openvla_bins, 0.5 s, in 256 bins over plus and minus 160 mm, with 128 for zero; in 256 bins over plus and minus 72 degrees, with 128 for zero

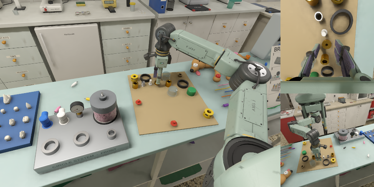R 96 -84 831, -5 72 69, 2 -69 72, 46. Base. Camera 558, 5 -72 -69

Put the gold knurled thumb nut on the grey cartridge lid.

128 138 136 128 128 128 97 128 128 128
